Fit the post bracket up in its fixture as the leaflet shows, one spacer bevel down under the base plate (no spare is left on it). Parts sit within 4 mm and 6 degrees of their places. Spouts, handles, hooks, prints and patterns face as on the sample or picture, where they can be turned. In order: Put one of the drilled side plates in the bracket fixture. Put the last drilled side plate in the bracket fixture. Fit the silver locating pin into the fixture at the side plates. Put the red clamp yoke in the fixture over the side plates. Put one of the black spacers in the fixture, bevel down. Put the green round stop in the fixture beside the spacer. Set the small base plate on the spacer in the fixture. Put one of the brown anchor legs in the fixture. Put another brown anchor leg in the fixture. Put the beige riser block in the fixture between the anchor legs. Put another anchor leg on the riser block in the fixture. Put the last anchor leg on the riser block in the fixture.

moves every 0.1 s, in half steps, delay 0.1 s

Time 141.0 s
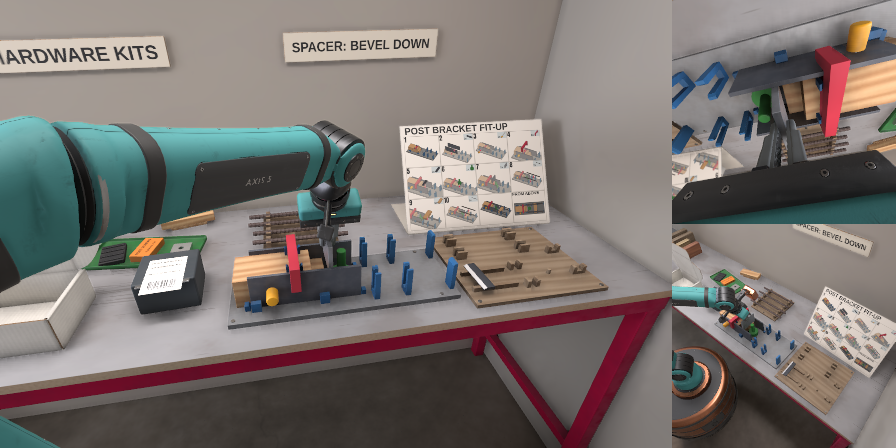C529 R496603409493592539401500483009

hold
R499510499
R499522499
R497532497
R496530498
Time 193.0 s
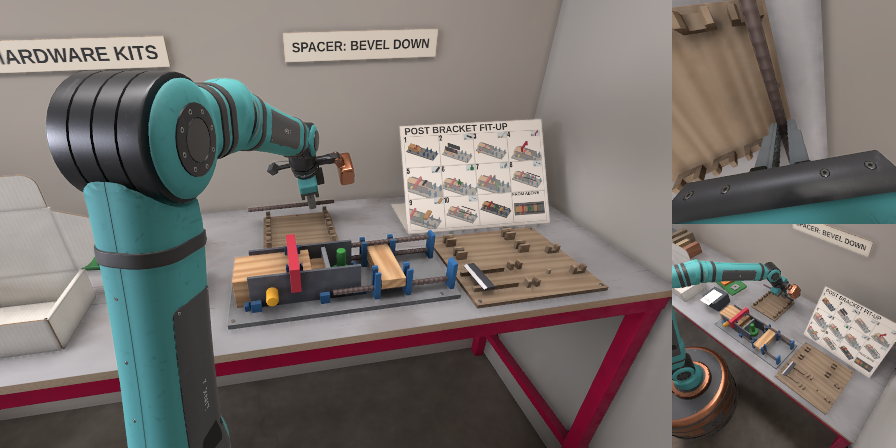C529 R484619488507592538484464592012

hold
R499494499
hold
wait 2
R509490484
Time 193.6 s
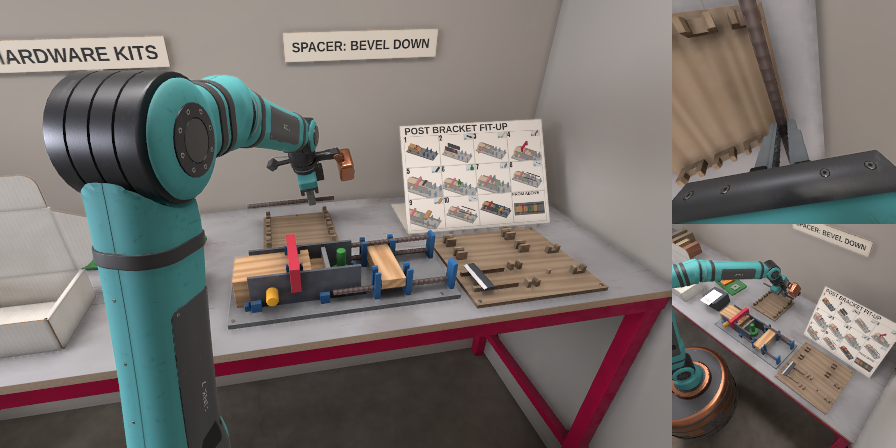C529 R484618488507592538484464592012

R522484464
R540472437
R557462414
R570454398
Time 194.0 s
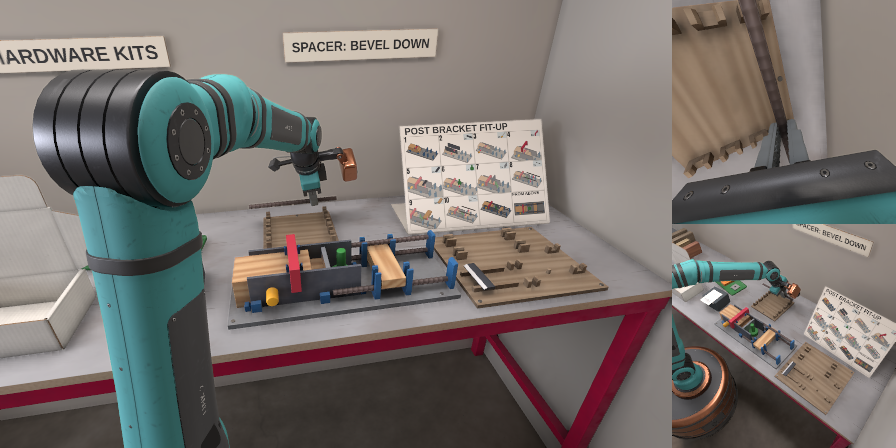C529 R489615481507592538484464592012

R574452391
R576454390
R577456388
R577460385
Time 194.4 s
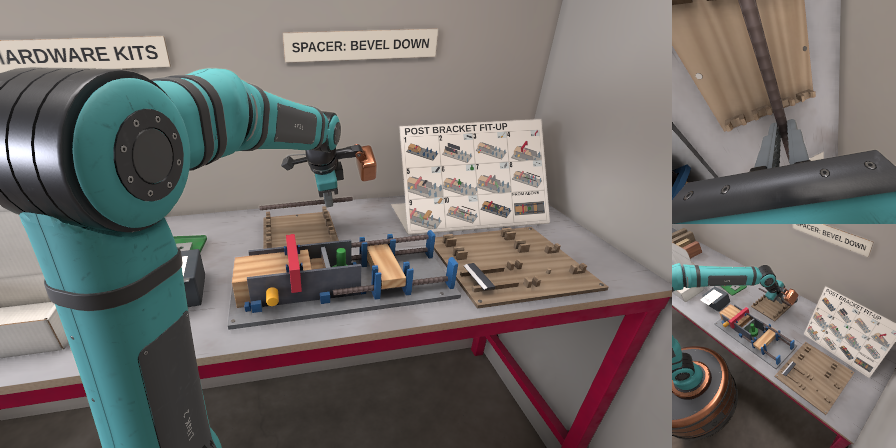C529 R499609466507592538484463592012

R579466384
R579472384
R579478384
R579486384
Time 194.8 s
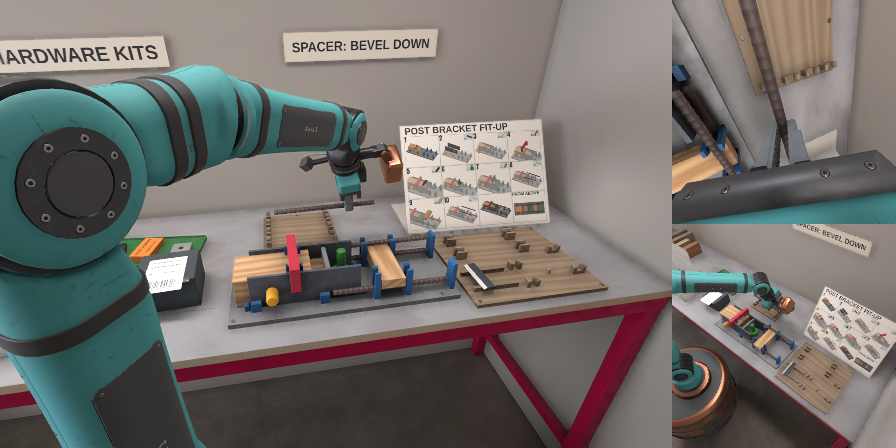C529 R512604448507592538484463592012

R580492383
R579500381
R580504383499502499500
R579510381
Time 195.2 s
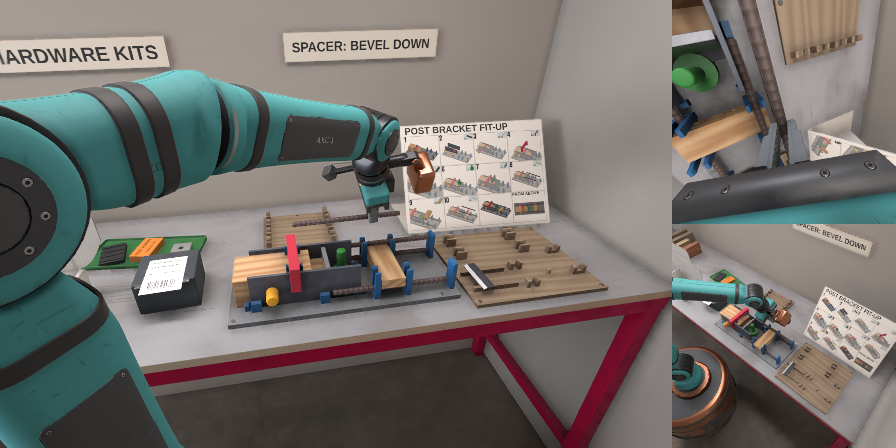C529 R525603429507592538484463592012

R579516384
R573524392
R565526405
R551522425
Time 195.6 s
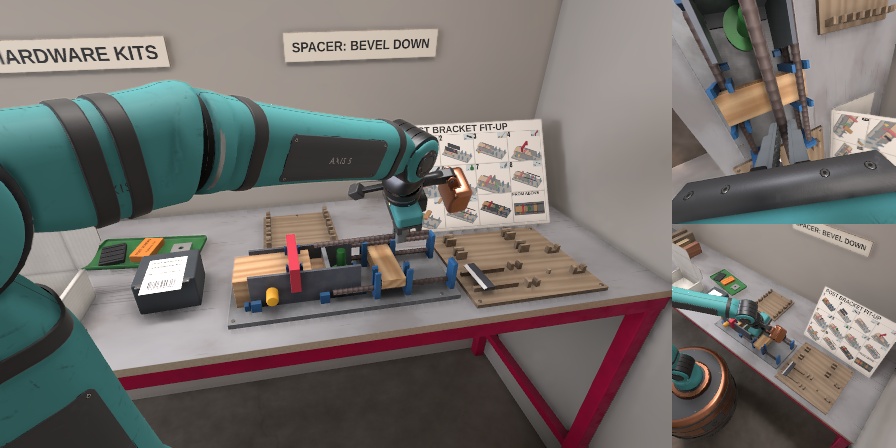C529 R537606411507592538484463592012

R537518445
R520508469
hold
hold
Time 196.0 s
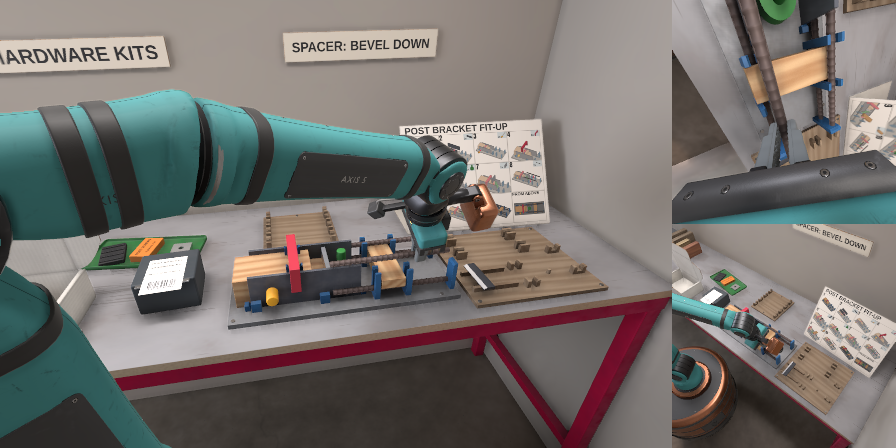C529 R543609403508592538484464592012

hold
R499498499
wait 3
R497498500
hold
hold
R499510501
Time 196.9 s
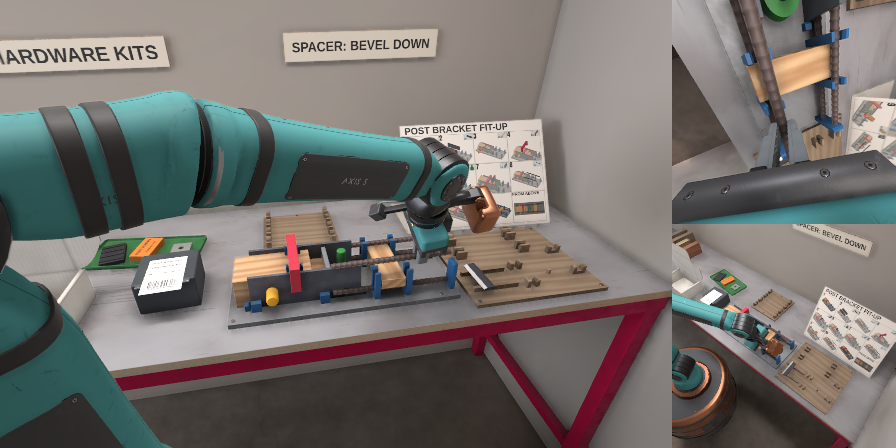C529 R543609403508592538484464592012

R499522501
R499532501
R499534501
R501532501
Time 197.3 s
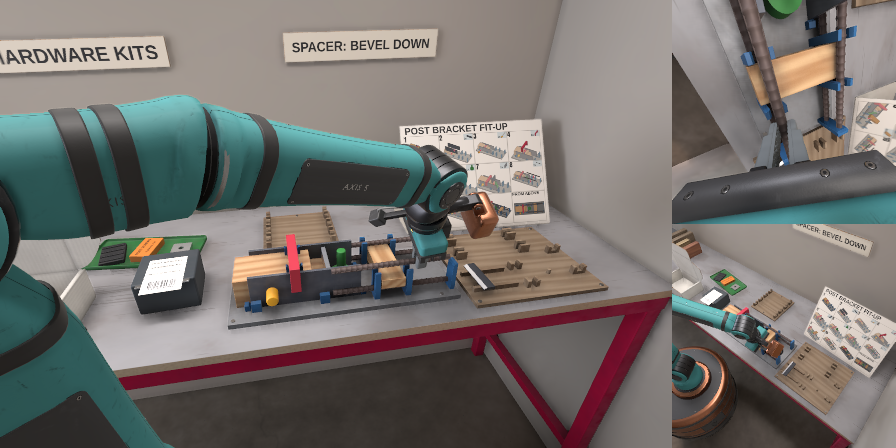C529 R543614403508592538484464592012

R503528500
hold
hold
R499500499
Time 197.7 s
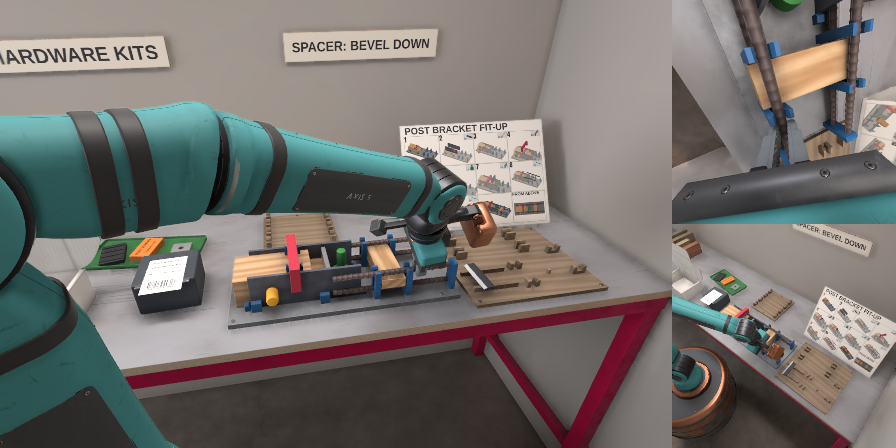C529 R544618403507592538484464592012

hold
hold
R499500499501500499510
R499500499501500499506
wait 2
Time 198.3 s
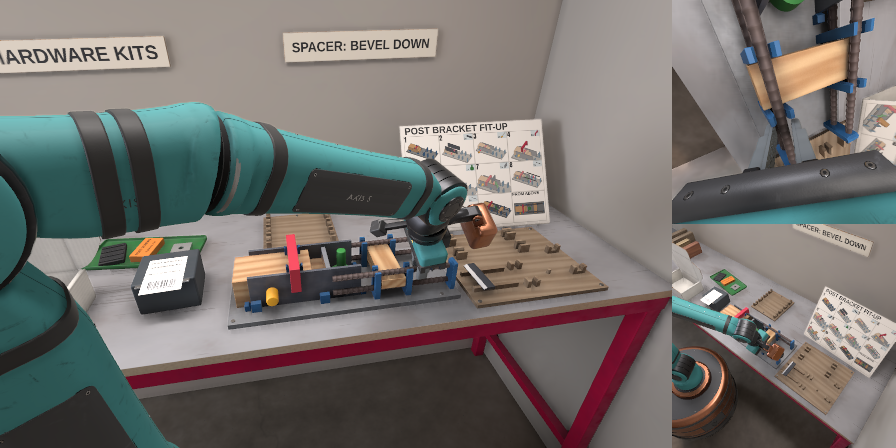C529 R544618403507592538484463592018

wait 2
R496480493
R494460484
R482428471
R471406462
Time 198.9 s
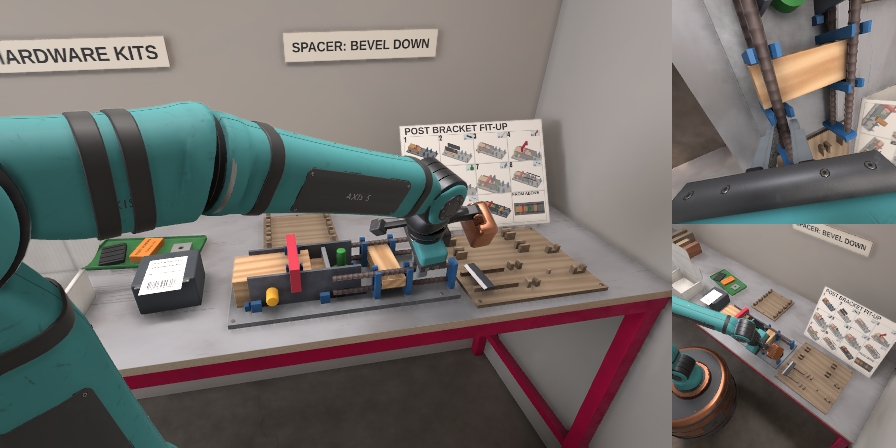C529 R543615402507592538484463592018

R461396457
R460398458500500500532
R465418464
R475440474
